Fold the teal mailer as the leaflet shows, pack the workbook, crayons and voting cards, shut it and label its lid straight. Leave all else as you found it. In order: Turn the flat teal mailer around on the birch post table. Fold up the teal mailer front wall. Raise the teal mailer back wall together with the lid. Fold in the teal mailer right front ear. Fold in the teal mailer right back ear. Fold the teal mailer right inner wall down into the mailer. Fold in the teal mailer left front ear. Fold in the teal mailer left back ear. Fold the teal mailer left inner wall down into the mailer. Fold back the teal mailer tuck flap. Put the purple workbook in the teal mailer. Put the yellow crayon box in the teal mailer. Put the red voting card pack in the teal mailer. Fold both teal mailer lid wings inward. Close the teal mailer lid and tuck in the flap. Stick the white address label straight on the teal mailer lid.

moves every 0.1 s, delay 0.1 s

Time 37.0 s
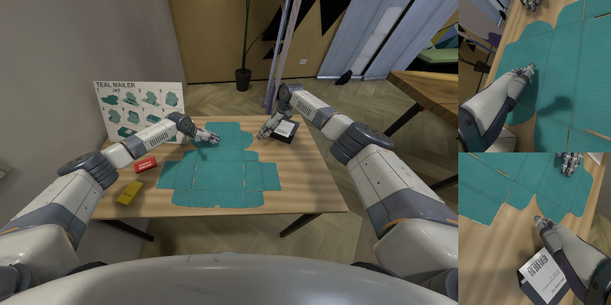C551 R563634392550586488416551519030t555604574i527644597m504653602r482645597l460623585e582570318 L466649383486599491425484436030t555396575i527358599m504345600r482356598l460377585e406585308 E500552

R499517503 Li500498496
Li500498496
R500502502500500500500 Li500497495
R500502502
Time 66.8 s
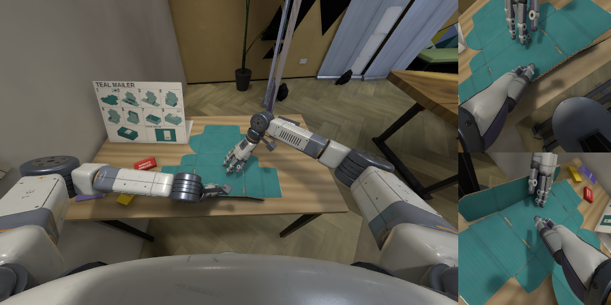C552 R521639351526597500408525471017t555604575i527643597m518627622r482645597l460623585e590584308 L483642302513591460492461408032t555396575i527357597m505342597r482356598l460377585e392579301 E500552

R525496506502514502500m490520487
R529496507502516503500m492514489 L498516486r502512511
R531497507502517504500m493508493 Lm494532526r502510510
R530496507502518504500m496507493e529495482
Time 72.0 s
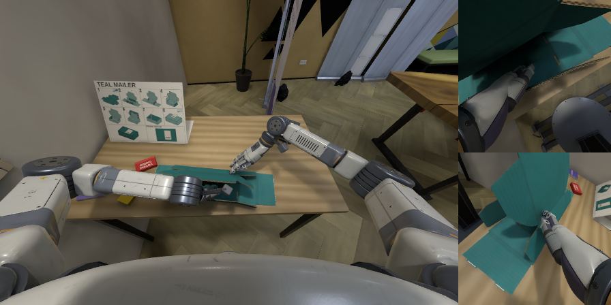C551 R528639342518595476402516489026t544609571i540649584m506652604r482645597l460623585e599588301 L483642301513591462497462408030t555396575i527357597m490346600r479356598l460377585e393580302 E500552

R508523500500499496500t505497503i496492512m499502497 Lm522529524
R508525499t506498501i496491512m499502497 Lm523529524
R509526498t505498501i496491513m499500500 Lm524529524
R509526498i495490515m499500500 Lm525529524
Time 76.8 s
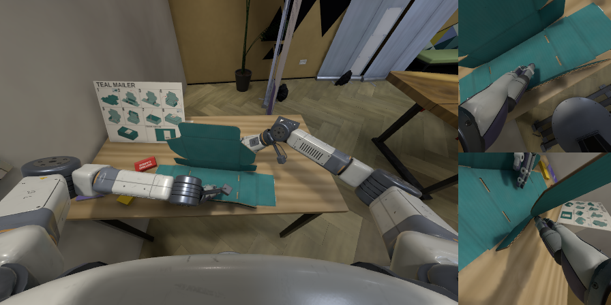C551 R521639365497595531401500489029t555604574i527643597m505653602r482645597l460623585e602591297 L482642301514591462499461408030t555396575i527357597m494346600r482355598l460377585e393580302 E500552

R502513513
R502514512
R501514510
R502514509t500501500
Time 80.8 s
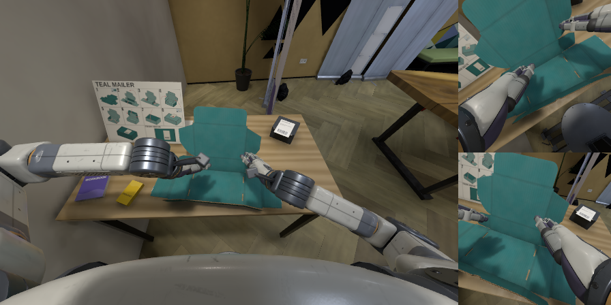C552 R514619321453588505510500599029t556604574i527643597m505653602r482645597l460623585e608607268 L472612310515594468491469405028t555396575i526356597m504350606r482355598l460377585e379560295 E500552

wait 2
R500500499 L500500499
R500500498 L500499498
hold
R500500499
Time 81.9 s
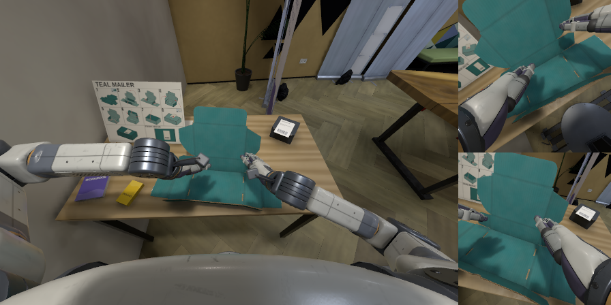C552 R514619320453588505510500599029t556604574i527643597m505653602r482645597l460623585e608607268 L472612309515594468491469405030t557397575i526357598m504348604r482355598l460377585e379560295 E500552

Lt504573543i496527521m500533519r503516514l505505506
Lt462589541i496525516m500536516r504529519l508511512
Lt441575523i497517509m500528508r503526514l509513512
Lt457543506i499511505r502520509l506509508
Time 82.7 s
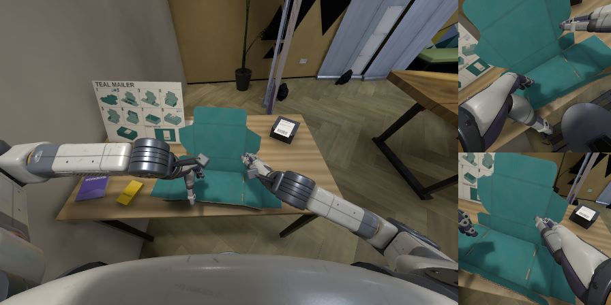C552 R514619320453588505510500599029t556604574i527643597m505653602r482645597l460623585e608607268 L472612309515594468491469405096t518512623i521394624m504393626r487393622l472398603e379560295 E500552

Rt517484510i498492509m500495505r500498502
Rt522456528i496481518m499482515r502490510l502498503
Rt503427543i496472522m499465521r503480517l505495506
Rt462411541i496472517m499466515r504474518l508489512
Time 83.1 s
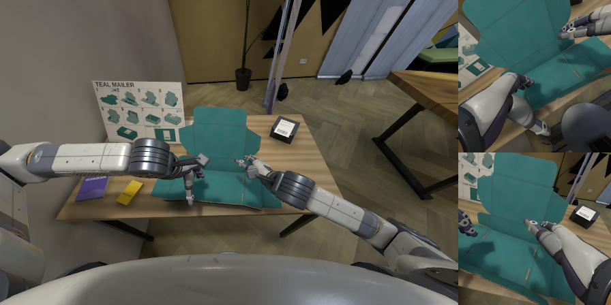C552 R514619320453588505510500599051t576564601i523625614m504634617r484635607l462621588e608607268 L472612309515594468491469405096t515512623i521394624m504393626r487393622l473399604e379560295 E500552

Rt446427523i498481509m500473508r503472514l509487512
Rt453456506i499491504m500486503r502482507l506491508
Rt474479498r501490504
Rt490491498l502495503
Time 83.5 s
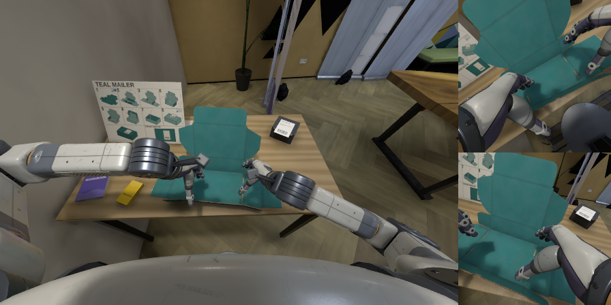C552 R514619320453588505510500599096t519491624i521607624m504607625r487608621l471607600e608607268 L472612309515594468491469405096t515512623i521394624m504393626r487393622l473399604e379560295 E500552

Rt496496499
R500500501t498513501i500488502m500489500r500488500l501492504 L501504501499500500500t500492502i500504502m500506500r500506500l499502501
R500500504m500488499l500495503 L504512502497500499500
R500500505t499507500i500493500m500489499r500490499l500495503 L507522503495499498500i500505501e505509503
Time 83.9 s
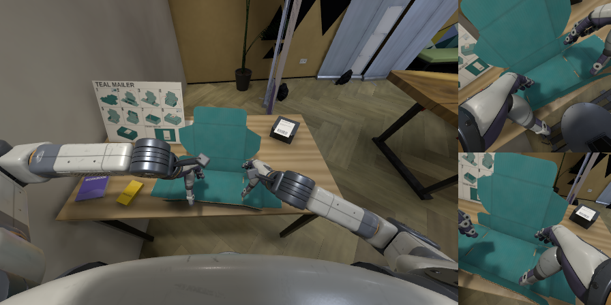C552 R514619321453588505510500599089t515496625i521599626m504600626r487600622l473597606e608607268 L472613310515593467490468406096t515509624i521397625m505396626r487396622l473401605e379561296 E500552

R500500504t500503500i500497500m500495500r500496500 L507531503495499498500t500498500i500502500m499504500r500503500e506513502
Rt500502501i500501500m500499501 L505535503496499499500
Rt500509501i500497501m500498501r500499500 L502536502m500502500r500502500
Rt500502500i500500499m500499500 L501536505
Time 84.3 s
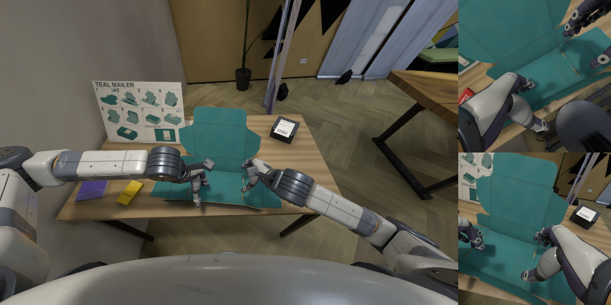C552 R514619322453588505510500599076t515503625i521595626m504593626r487593622l473594607e608607268 L475629311517590461491462408087t515505624i521405627m504401626r487400622l473403606e382568296 E500552

Rt500507500i500496500m500497500 L501533513i500496498
Rt501514499i500493500m500495499 L501527516t500499500i500493498
Rt500496500i500499500m500501500 L501520511t500494501i500494499m500501500
L500514504t500488502i500498500m500502500r500503500l499500500
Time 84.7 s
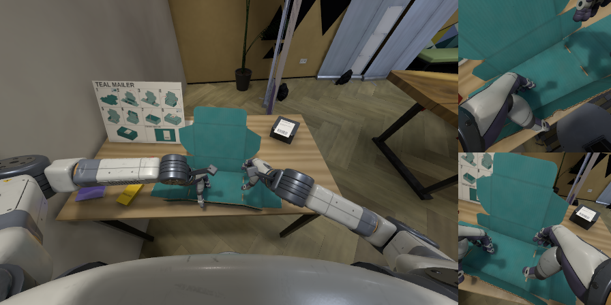C552 R514619322453588505510500599061t516513625i521589626m504589625r487593621l473594607e608607268 L476640315517590461491462408089t515506624i521403627m504401626r487401622l473403606e383573296 E500552

Rm500503500 L499512502t500484502i500502500m500503500e501503500
L499514499t499503500i500499499m499498500r500498500l500497499e501503500
Rt500498499 L500515498t499509498m499495500
L499516497t499512498m499492500
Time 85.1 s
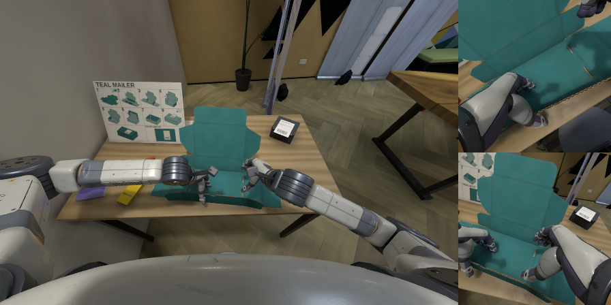C551 R514619322453588505510500599075t515502625i521592625m504592625r487593621l473594607e608607269 L476642318517592464491466407078t515499625i521405627m505408625r488407621l473404607e384574297 E500552

L499515496t500507498m499490500
R502501502 L500514497m498488501r499492501
R506502504 L502514499m498486501r499491501
R511503505 L505514503t501499500m498484500r499489500
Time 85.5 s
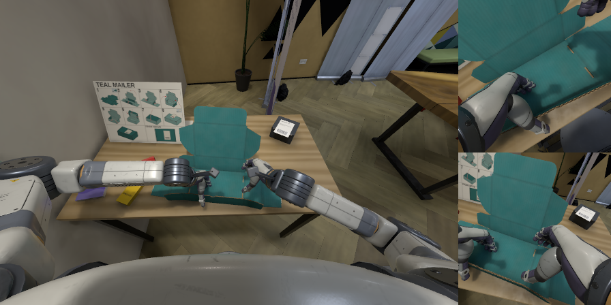C551 R514619322453588505510500599076t515501624i521592625m504592625r487593621l473594607e608607269 L476642319516593466491467406087t514509623i521404627m504410624r488409621l473402606e385575297 E500552

R516504505 L510514509t501498501i500495498m498482500r500487500
R519505505 L515514515t501497501i501493497m499479500r501484500
R520505506e520482491 L519514520i501492496m500478499r501482499
R519505505 L520514522t501496501i502491495m500476499r502481499
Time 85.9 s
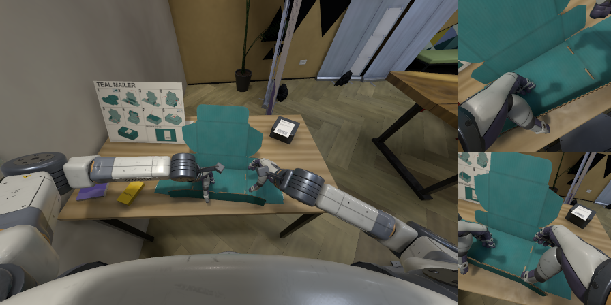C551 R522621324453588505510499599076t515501624i521592625m504592625r487593621l473594607e617600265 L481642325516593466493467406087t515508624i520403627m503409625r486410622l472402606e391576303 E500552

R519505504 L520515523i502491494m500475498r502479498
R519505502 L519515521t501496501i501498498m501475498r501477497
R519505502 L517515518i499504502m501475498r501476496
R518505502 L514516514t500497501r501476496
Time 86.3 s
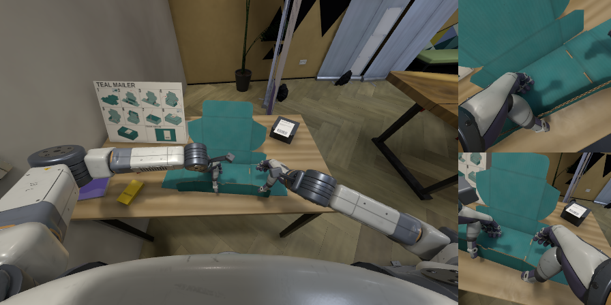C551 R529622323453588505510499599076t515501624i521592625m504592625r487593621l473594607e623595261 L488642333516593466493467406091t515505624i522397622m503403624r488406622l473402606e397576308 E500552

R514504503 L510517510i499504503m501480499r500479495
R509504503 L506517506i500502501m502482499r499482495e506504502
Lm502485500r498485495e502503500
Lm501490500r498494498l500501500
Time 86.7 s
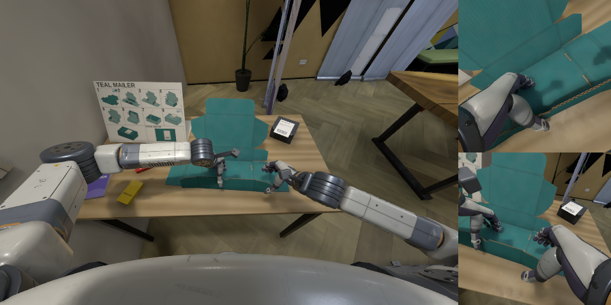C551 R534623323453588505510499599076t515501624i521592625m504592625r487593621l473594607e628589256 L492641337516593468492469405090t515504625i521401625m503398624r489393620l473402606e401576311 E500552

Lt500495501i500502501m501500501r498511502l500503501
Lt500491501i500504501m501503501r499515502
Lt500493501r499514502
Lm501500501r498513502l499498499
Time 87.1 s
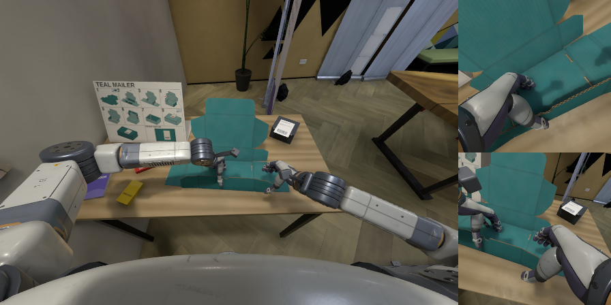C552 R534623322453588505510500599076t515501624i521592625m504592625r487593621l473594607e628588255 L492642338516593468492469405079t515499625i521405626m503405625r489396619l473408608e401576310 E500552

R500501503 Lt500499500r498512503l499498500
hold
R501501503 Lt500501499
Li500499499
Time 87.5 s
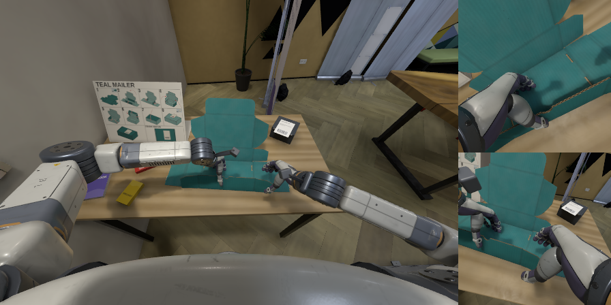C552 R534623323453588505510500599076t515501624i521592625m504592625r487593621l473594607e628589255 L492642338516593468492469405079t515499625i521406626m503405624r489400620l473407608e401576310 E500552

Lt500501499r499508502
Lt500501500
hold
hold
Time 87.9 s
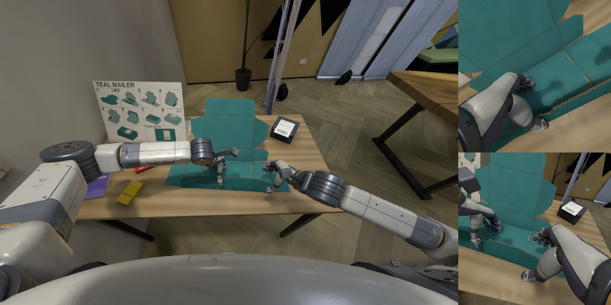C552 R535623323453588505510500599076t515501624i521592625m504592625r487593621l473594607e628588255 L492642338516593468492469405083t515502624i521405625m504405624r489400620l472407608e402576310 E500552

L498509488
L496503485
L495498486
R499501500 L494496489m499502501
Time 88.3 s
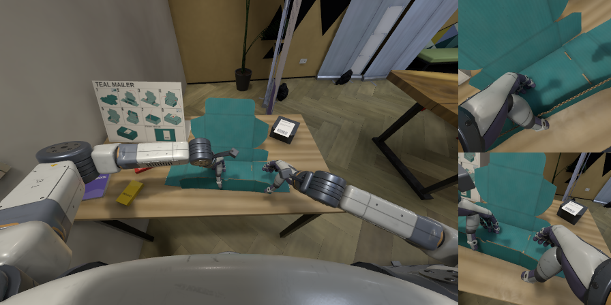C552 R535623323453588505510500599076t515501624i521592625m504592625r487593621l473594607e628588255 L491641335517592465491466406085t516502624i521405625m505400624r488408622l472407608e400575309 E500552

R496504495500498499500 L492496491496498499500
R493510490500497499500 L492498491498497499500t499503500i500497500r500493500l500494498
R494520490500498500500 L495504494499497500500m500499500
R496529493 L498508497
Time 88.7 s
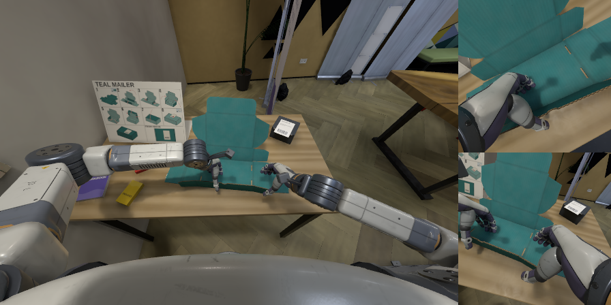C552 R533626320453588504508500600076t515501624i521592625m504592625r487593621l473594607e627590254 L488640331518591462494463407086t515504625i521403625m504402625r488404622l472403606e397575307 E500552

R498533497500499500500 L500510500
R499533499500499500500 L500514500t500499500
R500527501 L500516499
R500519502 L500517498t500498500r499494500
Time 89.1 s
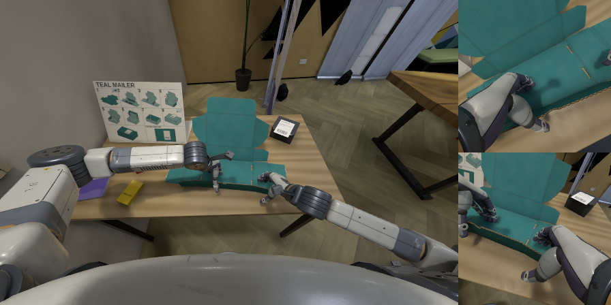C551 R532641319453588503506500600076t515501624i521592625m504592625r487593621l473594607e624595250 L488642332518592465495466406088t515506624i521402625m505406625r488406621l473403606e397576307 E500552

R500511502 Lt500498500m499493501
Lt500497501
Lm499490501r499491500
Lm499489501r499489500
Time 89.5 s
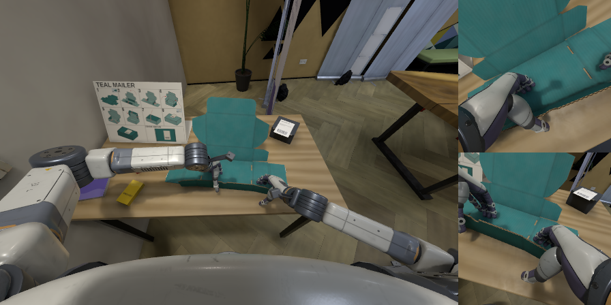C551 R532643319453588503506500600076t515501624i521592625m504592625r487593621l473594607e624596249 L488642332518593467495467406086t515505624i521402625m504407625r488408621l473403606e397577307 E500552

Lm499488501r499488500
R501501503 Lm499487501r498487499
R504501509 Lm499486500r498486499
R508501517499501500500 Lt501499500m499485500r498485499
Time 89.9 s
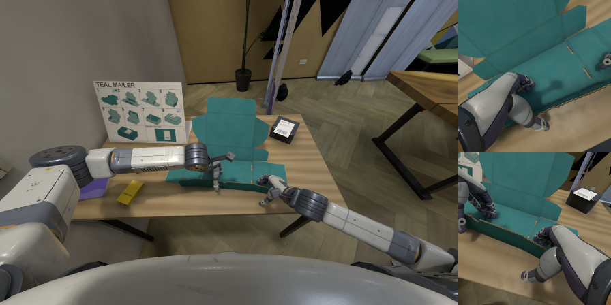C551 R532643320453588503506499600076t515501624i521592625m504592625r487593621l473594607e624596250 L488642332518593467495467406085t515504625i521402625m504407625r488407622l473403606e397577307 E500552

R512501526499502500500 Lm499484500r498484498
R514501532500503500500e502494513 L499516498m499484500r498483498
R511501536 Lt500501500m499483500r498482498
R503502537 Lm499483500
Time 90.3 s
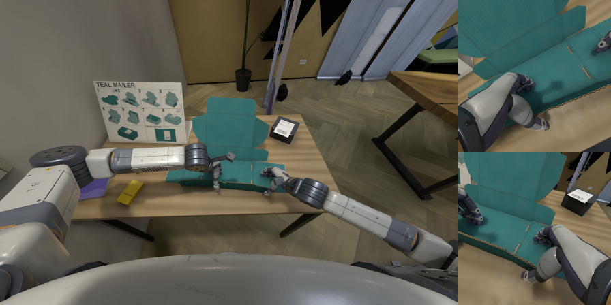C551 R537643330453588505510499600076t515501624i521592625m504592625r487593621l473594607e624594254 L488642332518593467495467406085t516503625i521402625m504405625r487405622l473402606e397577308 E500552

R491502535 Lm499482499r499481497
R482502532t500502501
R473502525 Lm500482499r499481496
R468502518t501504501
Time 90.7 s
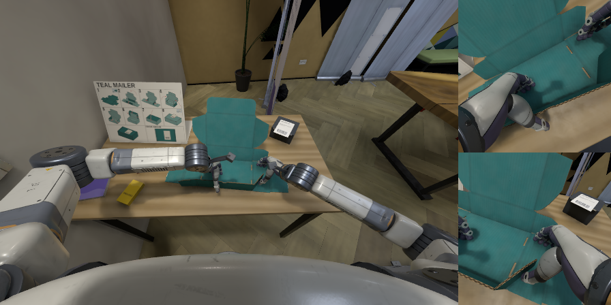C551 R533643343453588505509500600078t514499624i521592625m504592625r487593621l473594607e619598263 L488642332517593467495468405087t515504625i521402625m504404625r487404622l473402606e397577308 E500552

R467502505 Lm500481498r499480495
R468503494t502503500e480517507 Lr499479495
R474503488 Lm500480498
R483502489t503501500 Lr499479495
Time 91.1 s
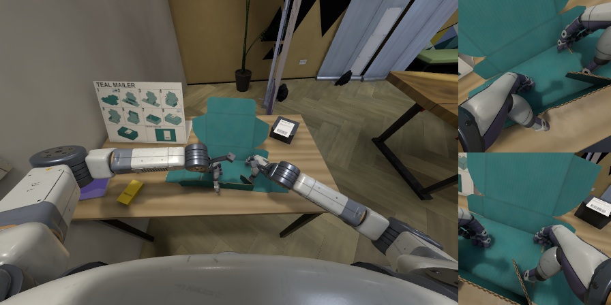C551 R518643342453588505510499600073t514504625i521592625m504592625r487593621l473594607e608607269 L488641332517593467496468405087t515504625i521402625m504403625r488403622l473402606e397577308 E500552

R491502494t502499500 Lr499479494
Rt502498500 Lm500480498
R503503507 Lr499479494
R508503512t501497500 Lt499500499r498481495
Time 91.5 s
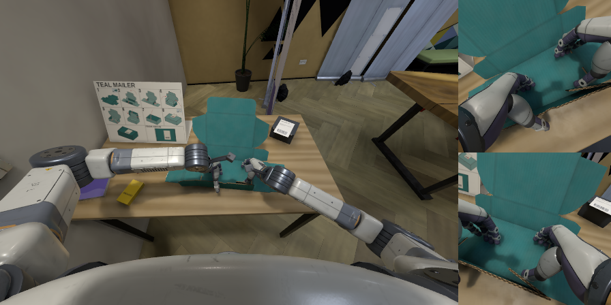C551 R516643340453588505510499600073t516504625i521592625m504592625r487593621l473594607e606609269 L488641332518593467496468405087t515504625i521402625m504403625r488399621l473402606e397577308 E500552

R514502515
R519502517t500497499 Lm500479498
R523502514 Lr498486496
R524502509t499499500 Lr498491498
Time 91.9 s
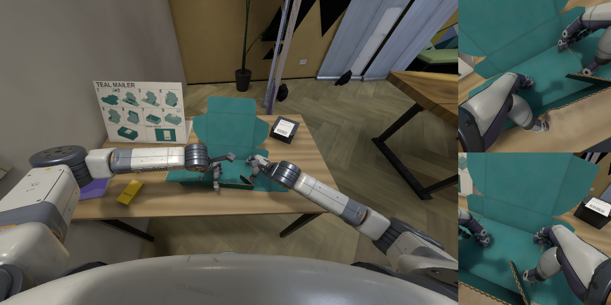C551 R524643345453588505510499600076t516501624i521592625m504592625r487593621l473594607e611605269 L488641332518593468495468405089t515504624i521402625m504400625r488392620l473402606e397577307 E500552

R524502503 Lr498493498
R524502499 Lm499483498r498495499
R528502499 Lr497496500
R533502502e523476489 Lt501500501m499484499r497498500
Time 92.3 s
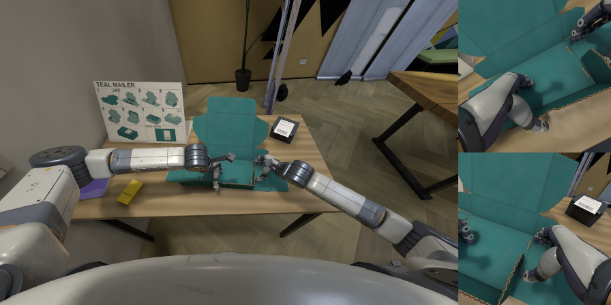C551 R533642344453588505510499600076t515501625i521592625m504592625r487593621l473594607e616600265 L488641332518593468495469405089t514504624i521402625m504400625r488392620l473402606e397577307 E500552

R536502505 Lr498500501
R537502507 Lr498501501
R531501515 Lr498503501
R522501525 Lm499484499r498504502
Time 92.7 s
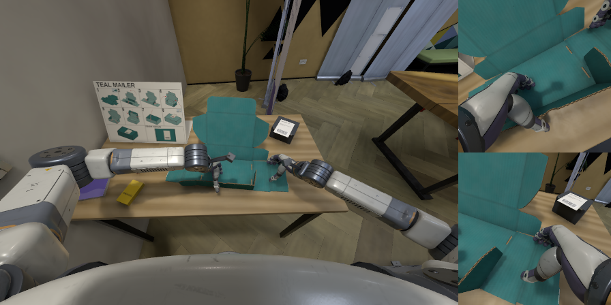C551 R548642345453588505510499600076t515501625i521592625m504592625r487593621l473594607e626590261 L488641332518593468495469405090t515506624i521402625m504401625r488393620l473402606e397577307 E500552

R513501533 Lr498505502
R506502537 Lt500498500r498507502
R501502539 Lr498508502
R498502537 Lt500498500r498509502
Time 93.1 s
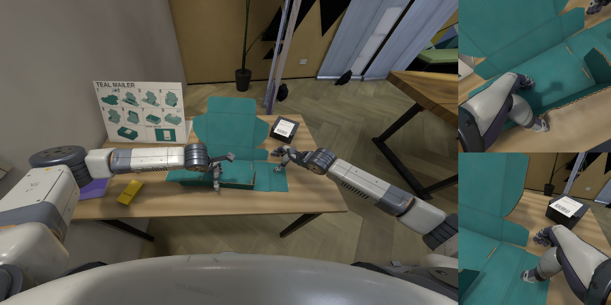C551 R553642359453588505510500600076t515501625i521592625m504592625r487593621l473594607e625588266 L488641333518593468495469405089t515505624i521402625m504402626r487395620l473402606e397577307 E500552

R486503526 Lm500482498r498509503
R473504513 Lr498510503
R469504498 Lr498511503
R474503487e494509499 Lr498512503
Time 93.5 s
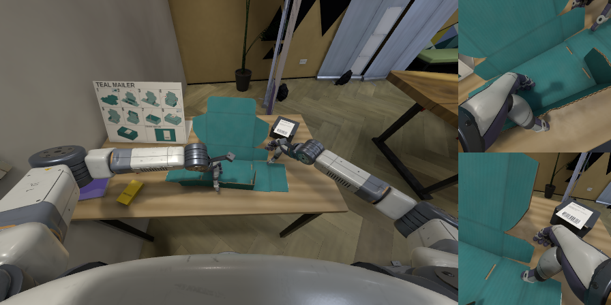C551 R544643366453588505510500600076t515501625i521592625m504592625r487593621l473594607e617595275 L488641333518593469494469405088t515505624i521402625m504403626r487396621l473402606e397577307 E500552

R484502477 Lm500481497r498513503
R493502470 Lr499513502
R498503467 Lr499514502
R500503468 Lt499499501r499513502
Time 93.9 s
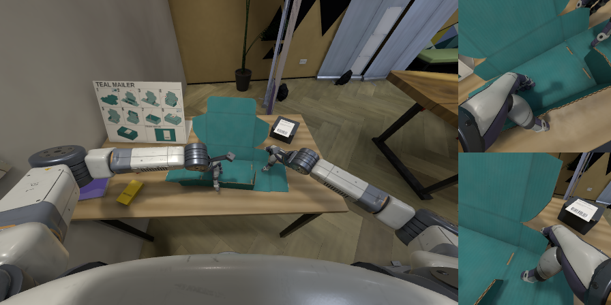C551 R540643355453588505510499600077t515501625i521593625m504592625r487593621l473594607e618596271 L488641333518593468494469405089t515505624i521402625m504401624r487402622l473402606e397577307 E500552

R494503471
R487502474 Lm499484500r500496500
R479502479 Lm498485500r501493499
R474502485 Lt500498500m498485501r501492499
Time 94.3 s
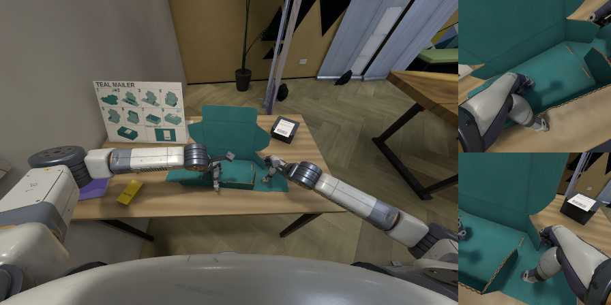C551 R536643343454588505510499599078t515501625i521595625m504592625r487593621l473594607e621596263 L488641332518593468495468405090t515505625i521402625m505399623r487409623l473402606e397577307 E500552

R469502493i500496501 Lm498486501r501491498
R468502502e478517513 Lm498487502r500491499
R470502513 Lm498488502r500492499
R473502521 Lm498488502
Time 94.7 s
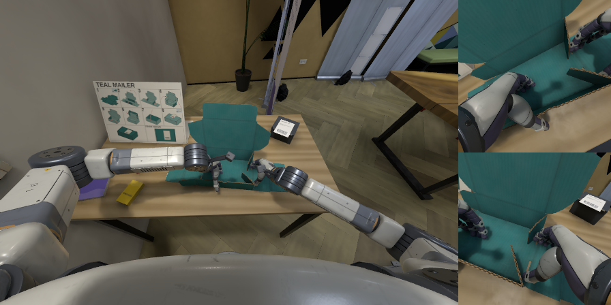C551 R524643340453588505510499600075t512502624i521591626m504592625r487593621l473594607e614604264 L488642333518593468495469405088t515504625i521402625m504400624r488402622l473402606e397577307 E500552

R480502522t503500500 Lm498489501
R488502519i501500499 Lm498489501
R495501513t502500500i501501499 Lr499496499
Ri500502499 Lt500500499
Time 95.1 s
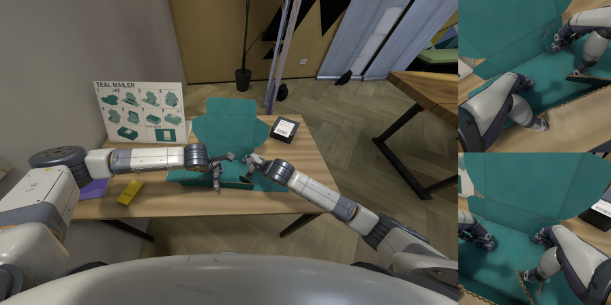C551 R517644347453588505510500600074t515502625i521590626m504592625r487593621l473594607e605608272 L488642333518593468495469405088t515504625i521402625m504400625r488400622l473402606e397577307 E500552

R503502499i500502500 Lr499497499
R507502492t501499499 Lt500501500m498489502
R512502487
R516502484t500498499 Lm498489501r499499500
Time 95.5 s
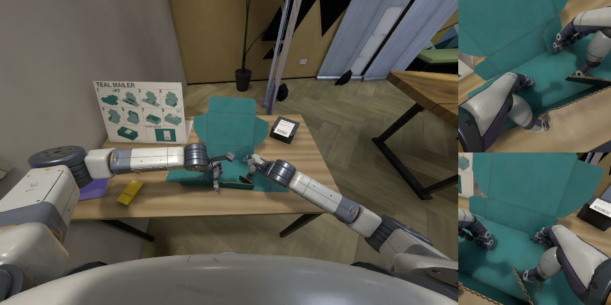C551 R519643345453588505510499600075t516502624i521592625m504592625r487593621l473594607e606608271 L488642333518593468495469405089t515505624i521402625m504401625r487399621l473402606e397577307 E500552

R521502488t499498500 Lm498489501r500501501
R525502493 Lr500503501
R526501500t499498500
R525501506t499499500 Lr500504501
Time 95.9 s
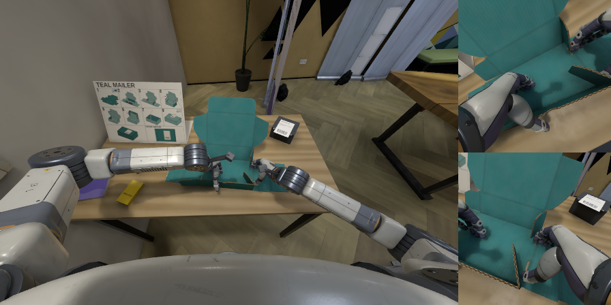C551 R528644340453588505510499600076t516501624i521592625m504592625r487593621l473594607e614603264 L488642333518593469495469405090t515506624i521402625m504401625r487398621l473402606e397577307 E500552

R518502507t499500500e513486499 Lt501498500r501505501
Lm498489501
Lr500503501
Rt500501500 Lt500499501r500499500
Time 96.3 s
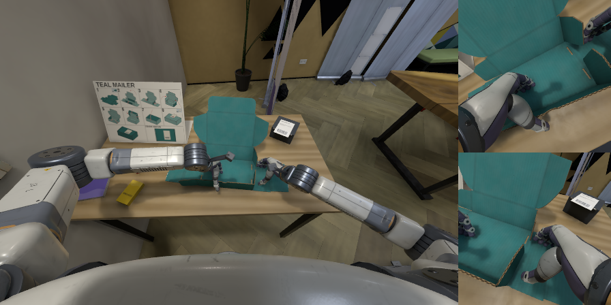C551 R534643341453588505510499600077t515500624i521592625m504592625r487593621l473594607e619598262 L488641333518593469495469405088t515504624i521402625m504401625r488403622l473402606e397577307 E500552

R500501502
hold
hold
Lt500498500
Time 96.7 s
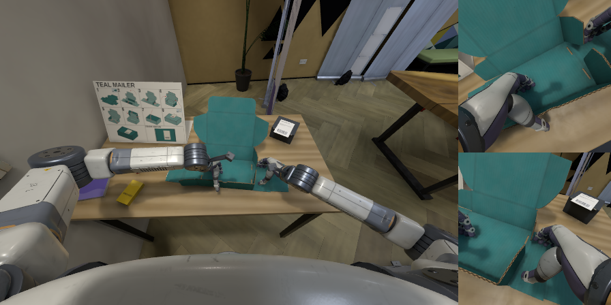C551 R534643341453588505510499600076t515501624i521592625m504592625r487593621l473594607e620598262 L488641333519593468494469405089t515505625i521402625m504401625r488401622l473402606e397577307 E500552

R501501502499499500500
R505499502499496498500
R510497502499491495500
R514495502499487494500
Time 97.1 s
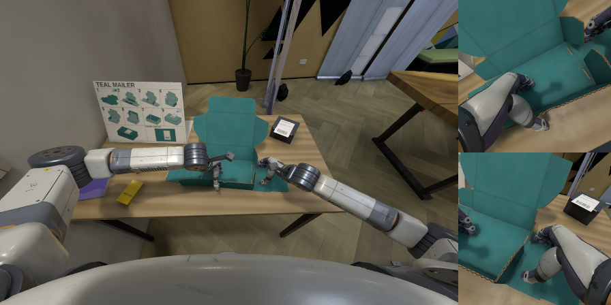C551 R536642340456590501503500600076t515501624i521592625m504592625r487593621l473594607e622594264 L488641333519593468494469405087t515504625i521402625m504401625r488401622l473402606e397577307 E500552

R518494502498485493500
R520494501498484492500
R519494502498484492500 Lt500501499
R519494502498484492500
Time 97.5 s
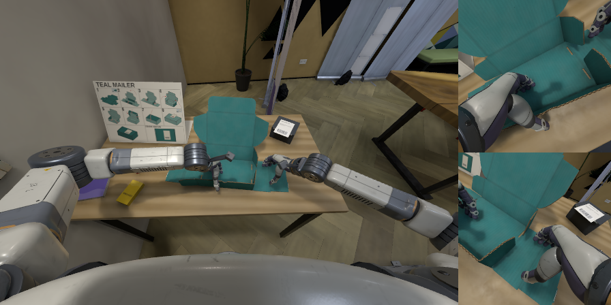C551 R544639340467594491480503598076t515501624i521592625m504592625r487593621l473594607e627584267 L488641333519593468495469405088t515504624i521402625m504401625r488401622l473402606e397577307 E500552

R520495501498483492500
R520496500499483492500 Lt500501500m498490500
R519497500499483492500
R519497500498484492500
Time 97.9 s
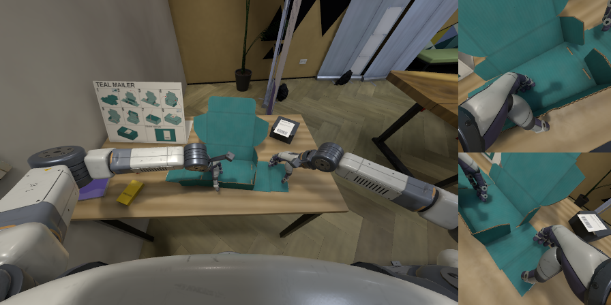C551 R553637339482597483458508590076t515501624i521592625m504592625r487593621l473594607e630576268 L488641333518593468495469405089t515505624i521402625m504401625r488401622l473402606e397577307 E500552

R519498500498484492500 Lt500499501
R520498500499484491500 Lm498490501r499500500
R519499499499484492500
R520499499498483492500
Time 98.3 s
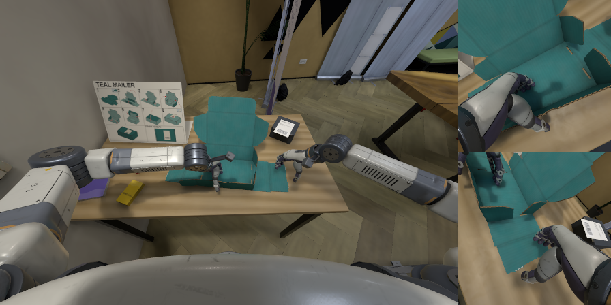C551 R563636337499598479439516578076t515501624i521592625m504592625r487593621l473594607e631572268 L488641333518593468494469405090t515506624i521402625m504401625r488401621l473402606e397577307 E500552

R520499500498483492500 Lt500498500
R519499500498484492500
R519499499498484491500 Lt500498500
R519499499498484491500
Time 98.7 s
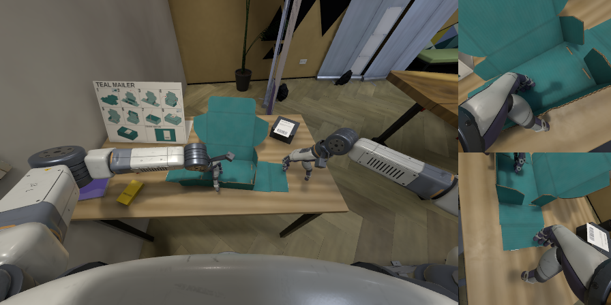C551 R572634336516596478425526560076t515501624i521592625m504592625r487593621l473594607e632570270 L488641333518593468494469405088t515505624i521402625m504401625r488401621l473402606e397577307 E500552

R519499499498484492500 Lm498490502
R520499499498484492500 Lr499500501
R520498499499484492500
R520499499499484492500
